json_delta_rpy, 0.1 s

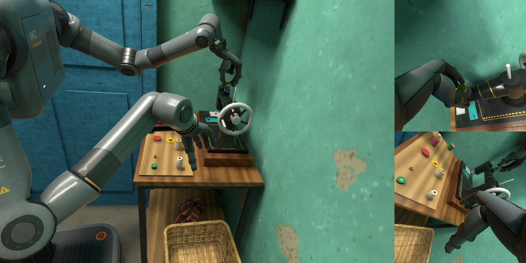R 519 -124 135, 30 -16 -94, 49 87 1, 96, tips 17 -13 122, 29 106 123, 6 107 125, -18 107 121. L 702 152 274, -1 -1 -100, -100 -8 1, 22, tips 17 -28 123, 25 -66 124, 6 -67 124, -13 -41 61. Base. Camera 332 -662 548, 27 82 -50, 96 -25 10

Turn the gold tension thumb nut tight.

{"left": {"position": {"x": 0.5, "y": 0.3, "z": 0.6}, "rotation": {"roll": 0.2, "pitch": -0.1, "yaw": 11.6}, "grip": 0.22, "thumb": {"thumb_x": -1.2, "thumb_y": 1.4, "thumb_z": 1.2}, "middle": {"middle_x": 0.0, "middle_y": 1.6, "middle_z": 1.2}, "ring": {"ring_x": 0.0, "ring_y": 0.0, "ring_z": 2.9}}}
